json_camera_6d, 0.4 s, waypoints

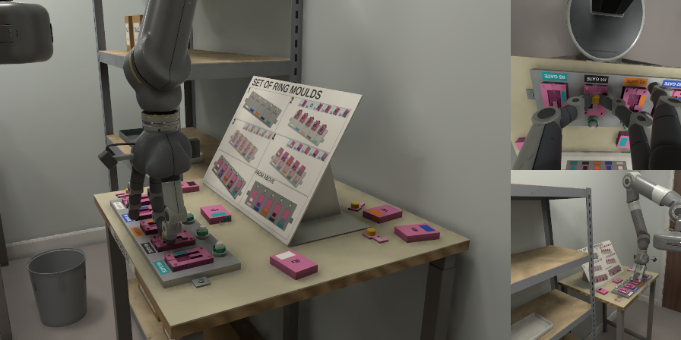R -156 99 826, -1 95 31, -48 -28 83, 12, tips 0 -19 175, 30 98 175, 0 16 177, -30 95 177. Base. Camera 376, 0 -96 -28
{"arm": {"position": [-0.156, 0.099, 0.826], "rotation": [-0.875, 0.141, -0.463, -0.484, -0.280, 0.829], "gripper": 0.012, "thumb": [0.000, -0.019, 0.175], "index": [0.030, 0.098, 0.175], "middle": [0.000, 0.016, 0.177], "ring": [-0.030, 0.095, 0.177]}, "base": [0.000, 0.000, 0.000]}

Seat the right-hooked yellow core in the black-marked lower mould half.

{"arm": {"position": [-0.156, 0.099, 0.828], "rotation": [-0.875, 0.140, -0.463, -0.484, -0.280, 0.829], "gripper": 0.000, "thumb": [0.000, -0.012, 0.173], "index": [0.030, 0.097, 0.176], "middle": [0.000, 0.006, 0.173], "ring": [-0.030, 0.095, 0.176]}, "base": [0.000, 0.000, 0.000]}
